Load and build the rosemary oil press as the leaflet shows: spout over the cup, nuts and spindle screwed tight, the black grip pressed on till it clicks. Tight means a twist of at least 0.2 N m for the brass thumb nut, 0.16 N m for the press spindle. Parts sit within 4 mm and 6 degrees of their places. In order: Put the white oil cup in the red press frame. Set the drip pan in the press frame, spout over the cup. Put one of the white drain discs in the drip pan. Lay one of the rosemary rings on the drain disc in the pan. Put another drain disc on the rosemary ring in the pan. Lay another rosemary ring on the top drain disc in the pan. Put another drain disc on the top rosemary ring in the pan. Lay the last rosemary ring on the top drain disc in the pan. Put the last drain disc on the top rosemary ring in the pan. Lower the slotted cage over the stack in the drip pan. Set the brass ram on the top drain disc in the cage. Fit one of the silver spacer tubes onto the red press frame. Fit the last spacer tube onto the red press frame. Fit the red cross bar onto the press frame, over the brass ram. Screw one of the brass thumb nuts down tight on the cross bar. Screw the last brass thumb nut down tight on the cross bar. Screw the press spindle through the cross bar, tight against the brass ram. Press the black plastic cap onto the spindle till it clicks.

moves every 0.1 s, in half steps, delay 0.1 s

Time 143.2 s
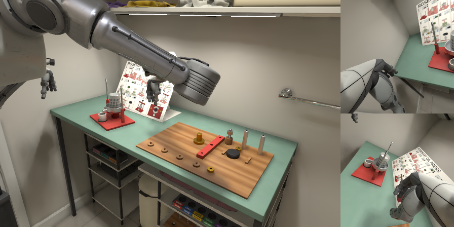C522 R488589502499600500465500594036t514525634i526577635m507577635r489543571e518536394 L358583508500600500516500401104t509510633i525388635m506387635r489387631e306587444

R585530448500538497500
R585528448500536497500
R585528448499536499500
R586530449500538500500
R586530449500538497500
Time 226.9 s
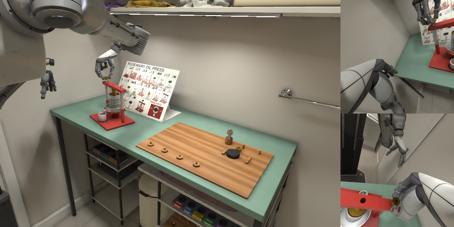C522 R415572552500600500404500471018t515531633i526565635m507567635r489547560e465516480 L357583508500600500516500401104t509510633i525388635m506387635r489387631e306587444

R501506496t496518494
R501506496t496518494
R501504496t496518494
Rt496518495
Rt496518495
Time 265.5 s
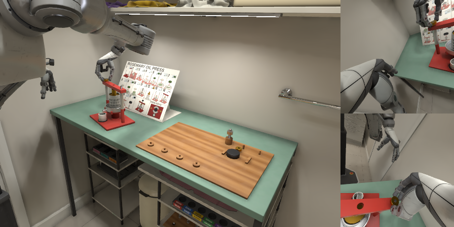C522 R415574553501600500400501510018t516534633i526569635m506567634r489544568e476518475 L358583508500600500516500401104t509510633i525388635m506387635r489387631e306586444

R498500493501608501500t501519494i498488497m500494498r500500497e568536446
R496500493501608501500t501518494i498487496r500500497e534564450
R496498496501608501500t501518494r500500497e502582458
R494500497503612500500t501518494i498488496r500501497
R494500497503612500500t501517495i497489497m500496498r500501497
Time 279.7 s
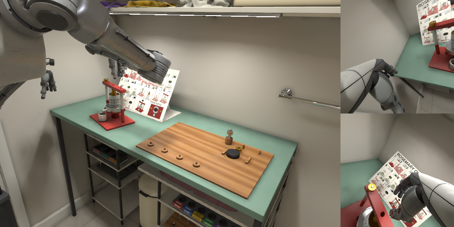C522 R438567539500600501539500592038t514523634i526578635m507579636r489543571e490541452 L358583508500600500516500401104t509510633i525388635m506387635r489387631e306587444

R595520443499530499500e543516436
R595522443499528499500e542514435
R595522444499528499500e541512434
R593522442499528499500e538510434
R592520444499528499500e533508433
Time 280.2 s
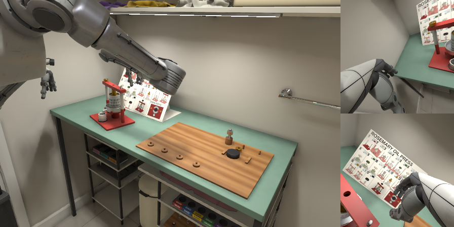C522 R463573524500600500562500578038t514523634i526578635m507579636r489543571e502545434 L358583508500600500516500401104t509510633i525388635m506387635r489387631e306587444

R593520445500528500500e531506433
R593522445500528500500e529502434
R592520444499528499500e528500436
R592520444499530499500e524496437
R590520445499530499500e521496437
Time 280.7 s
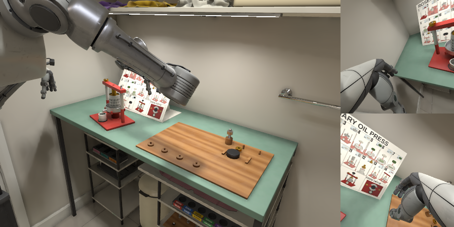C522 R489579509499600500580500560038t514523634i526578635m507579636r489543571e510545415 L358583508500600500516500401104t509510633i525388635m506387635r489387631e306587444

R590520445500528497500e519494439
R590520445500528497500e517494442
R590520445500528500500e515492443
R592520444500528500500e514488447
R592520444499528499500
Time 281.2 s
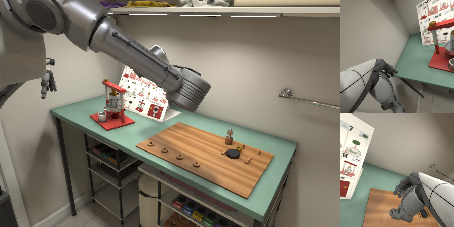C522 R511584496499600500592501539038t514523634i526578635m507579636r489543571e513544401 L358583508500600500516500401104t509510633i525388635m506387635r489387631e306587444

R590520445499528499500
R590520445500528497500
R590518445500528497500e507486463
R590518445500528497500e508486469
R590518445501528499500e506488473
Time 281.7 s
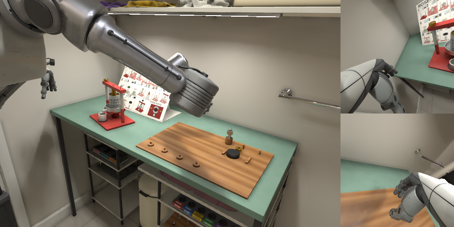C522 R539591480500600500599500512038t514523634i526578635m507579636r489543571e516540387 L358582508500600500516500401104t509510633i525388635m506387635r489387631e306587444

R589522444500528500500e504492479
R590522445499528499500e502494486
R588528445500528497500e500498492
R583532449500526497500
R575542453500524497500
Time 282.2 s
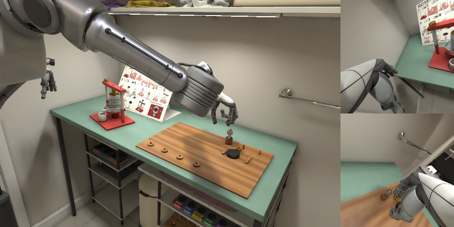C522 R563598466499600500599501486038t514523634i526578635m507579636r489543571e517538383 L358582508500600500516500401104t509510633i525388635m506387635r489387631e306586444

R563548460500520497500
R544552470500514497500
R528548482500510497500
R511540491
R501528499501502499500
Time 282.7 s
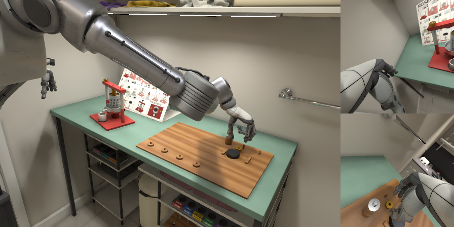C522 R577611458499600500596500472038t514523634i526578635m507579636r489543571e514543386 L358583508500600500516500401104t509510633i525388635m506387635r489387631e306586444

hold
hold
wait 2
R499498499
hold
hold
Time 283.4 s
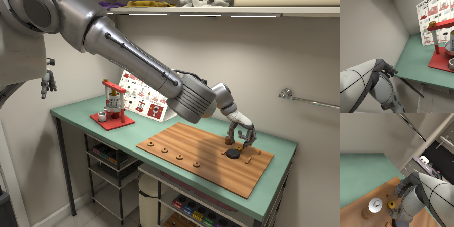C522 R578614458500600500596500471038t514523634i526578635m507579636r489543571e514544387 L358583508500600500516500401104t509510633i525388635m506387635r489387631e306586444

hold
hold
R496496499
R494496500
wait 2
R497496500
hold
R499502499
R500518497e499504510
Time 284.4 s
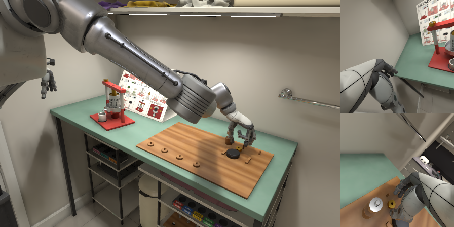C522 R577614458500600500596500471038t514523634i526578635m507579636r489543571e513544387 L358583508500600500516500401104t509510633i525388635m506387635r489387631e306586444

R500530497e496508513
R500526497
R499516499t501504500i500497500m500496500
R496508499t501507500i500495500m500494500
R496502499i500495500m500494500
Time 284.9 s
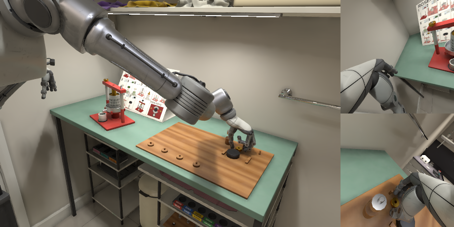C522 R578621458500600500596500471032t515527634i526576635m507575636r489543571e512546389 L358583508500600500516500401104t509510633i525388635m506387635r489387631e306587444

Rt501505500i500495500m500494499
R499498499t501504500i500495500m500494499
Rt501504500i500495500m500494500
Rt500502500i500495500m500498500
Rt500500499i500495500m500501500
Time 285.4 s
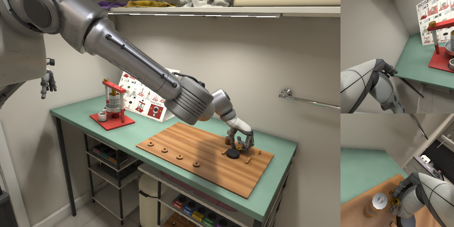C522 R578621457500600500596500471021t515532635i526569636m507569636r489543571e512546389 L358583508500600500516500401104t509510633i525388635m506387635r489387631e306587444

Rt501507498i499497499m499496498
Rt501515496i499495498m499493497r500500497
Rt502517496i499495498m499492498
Rt501515496i499494498m500494498r500500497
Rt501514496r500500497
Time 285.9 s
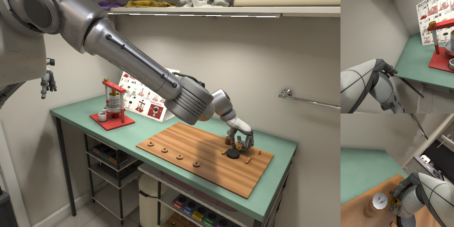C522 R578621458500600500596500471018t516534634i526568635m506568635r489544568e512546389 L358583508500600500516500401104t509510633i525388635m506387635r489387631e306587444

Rt501513496i498493498m500493497r500500497
Rt501513496r500500497
R496488499499498499500t501513496r500501497
R492464500499496499500t501514496i499493498r500501497
R483444503500490500500t501514496r500501497
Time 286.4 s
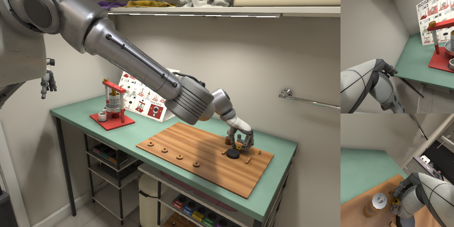C522 R577618458500600500596499473018t516533634i525568635m506568635r489544564e513545387 L358583508500600500516500401104t509510633i525388635m506387635r489387631e306587444

R465436508501478501500t501515496i499492498r500501497
R451438511500468500500t501516495i499491497m500492497
R445448514500462500500t501518494m500491496r500501499e514466459
R442460514499462501500t501519494i498490497r500501499e513468463
R441468516500462503500t501519494e509472467
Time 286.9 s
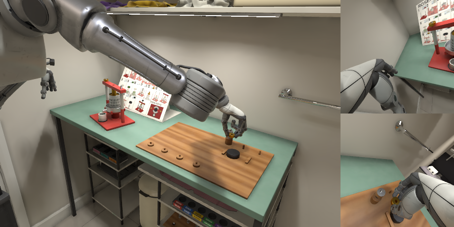C522 R567605460501600500600499497017t516534634i526568635m507568635r489546561e516539378 L358582508500600500516500401104t509510633i525388635m506387635r489387631e306586444

R442472514500462503500t501519494e506476467
R444472516501460501500t501519494e508474474
R442476514500460500500t501519494
R441476516501462501500t500519494
R441480516501462501500t500519494
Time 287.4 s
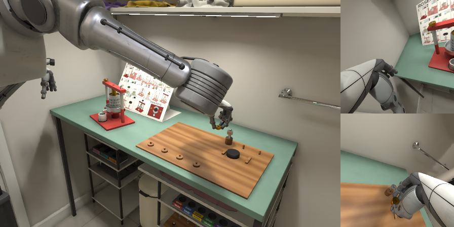C522 R552598465501600500595499532018t516534634i525568635m507567635r489546560e518532370 L358583508500600500516500401104t509510633i525388635m506387635r489387631e306587444

R444480516501462501500t500519494
R442480517500460503500t500519494
R441480516499460501500t500519494
R442482514500462500500t500519494
R444482516501462501500t500519494e508474497
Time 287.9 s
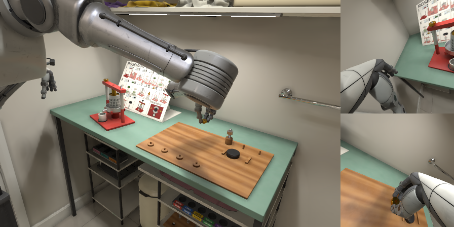C522 R536593470501600499576500565018t516534634i525568635m507567635r489546560e519526365 L358583508500600500516500401104t509510633i525388635m506387635r489387631e306587444

R444480516501462501500t500519494
R442480517501462501500t500519494
R442480517501462501500t500519494
R442480517501462501500t500519494
R444480516499462501500t499519494
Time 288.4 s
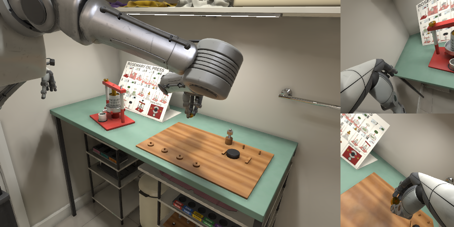C522 R522589474501600500549499587018t516534634i525568635m507567635r489546560e521520366 L358583508500600500516500401104t509510633i525388635m506387635r489387631e306586444

R444480516499462501500t499519494
R444478519501462501500t499519494
R442480517501462501500t499519494
R442480517501462501500t499519494
R444480519500462500500t499519494
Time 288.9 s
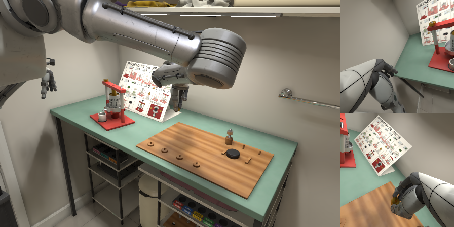C522 R507584479501600500516500599018t516534634i525568635m507567635r489546560e524515370 L358583508500600500516500401104t509510633i525388635m506387635r489387631e306586444

R444480519500462500500t499519494
R444480519500462503500t499519494
R443480520500462503500t499519494
R444480519500462500500t499519494
R443480520500462500500t499519494
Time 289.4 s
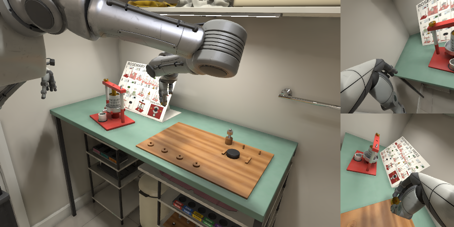C522 R493580484501600500481500598018t516534634i525568635m507567635r489546560e526512378 L358583508500600500516500401104t509510633i525388635m506387635r489387631e306586444

R444480521501462501500t498519494
R445480520500462503500t498519494
R445480520499462501500t498519494
R444478521500462500500t498519494
R444480521500462500500t498519494
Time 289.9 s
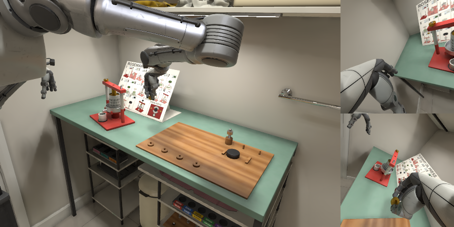C522 R478575490500600500448500585018t516534634i525568635m507567635r489546560e528509390 L358583508500600500516500401104t509510633i525388635m506387635r489387631e306586444

R444480521500462500500t498519494
R444478521499462501500t498519494
R445480523499462501500t498519494
R445480523500462500500t498518494e493492568
R447480524500464500500t498518494e492492567
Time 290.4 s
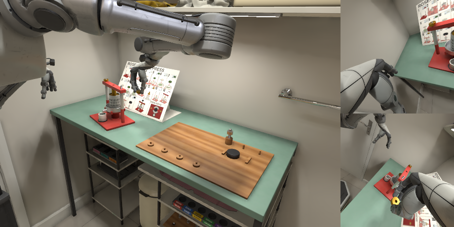C522 R466571495500600500423500564018t516534634i525568635m507567635r489546560e527507403 L358583508500600500516500401104t509510633i525388635m506387635r489387631e306586444

R446480526500464500500t498518494
R446480526500462500500t498519494
R447482527500462500500t497519494
R450482530499462501500t497518494
R451484531499462501500t497518494
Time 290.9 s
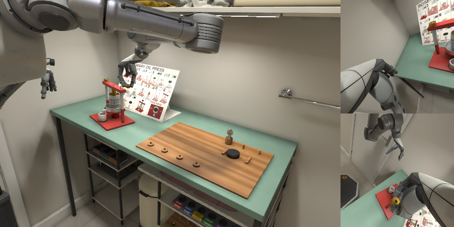C522 R451567503500600500405500531018t516534634i525568635m507567635r489546560e522507426 L358583508500600500516500401104t509510633i525388635m506387635r489387631e306587444

R458486527500468500500t497518494
R476490513t497518494
R492494503500496500500t497518494
Rt497517495i499491497m500492497
Rt496512496i499493497m500494498
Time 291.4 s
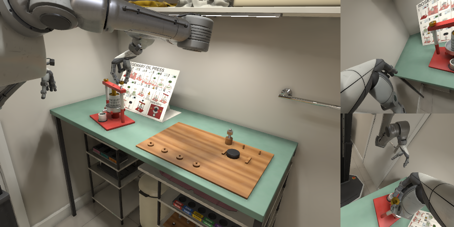C522 R445565507500600500401500516018t516533634i525568635m507567635r489546560e519507434 L358583508500600500516500401104t509510633i525388635m506387635r489387631e306587444

R500500497t496512496
Rt496513496i499493498
R499502499t496513496m500495498
R500502497t496513496
Rt496513496i499494498
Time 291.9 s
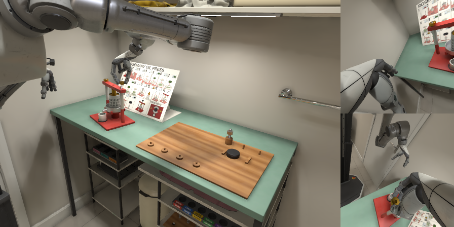C522 R446565507500600500401500516018t516533634i526567635m507567635r489546560e519507434 L358583508500600500516500401104t509510633i525388635m506387635r489387631e306587444

Rt496513496
Rt496513496
Rt496513496
R488496510500490500500t496513496
R474492528501476499500t496513496
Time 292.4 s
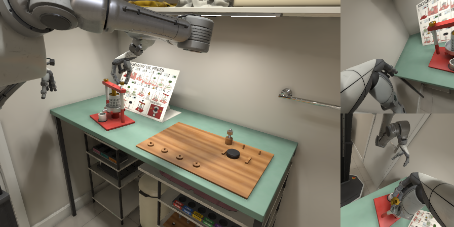C522 R445565508499600500401499514018t516533634i526568635m507568635r489546560e518508435 L358582508500600500516500401104t509510633i525388635m506387635r489387631e306587444

R473492540501468499500t496514496i499493498m500494498
R480494544500466500500t496516495i498492498m500493497
R491498538500470500500t496518495i498491498m499492497
R502504530500476500500t496519494i498491497
R510510518500484500500t496519494m499491497
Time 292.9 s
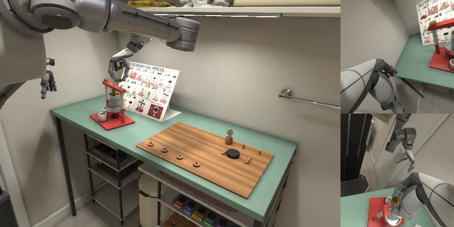C522 R441565518499600500401499488018t516533634i526568635m507567635r489546560e510509448 L358583508500600500516500401104t509510633i525388635m506387635r489387631e306587444

R509516508501490499500t496518494e486502517
R506516503t496515495i499492497m500493497
R500510500t495512496i499494498m500494497
R499504499t495512496
R499502499t495513496m500495498
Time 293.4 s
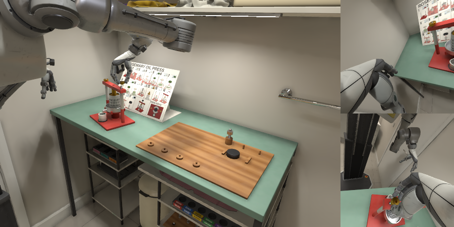C522 R443569520500600500402500482018t516533634i526567635m506567635r489546560e507510452 L358583508500600500516500401104t509510633i525388635m506387635r489387631e306587444

Rt496513496
Rt496513496
Rt495513496
Rt495513496
Rt495513496
Rt495513496
Rt495513496
R498496496t495513496
Rt495513496
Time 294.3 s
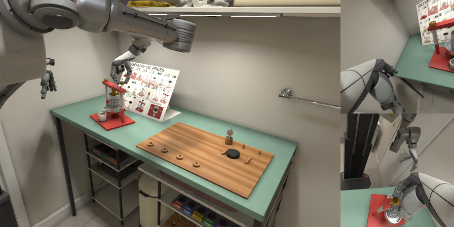C522 R443569520500600500402500482018t516533634i526567635m506567635r489546560e507510452 L358583508500600500516500401104t509510633i525388635m506387635r489387631e306587444

Rt495513496
Rt495513496
Rt495513496
Rt495513496
R494500495t495513496
R493502490t495513496
R494504492t495513496
R498506496t495513496
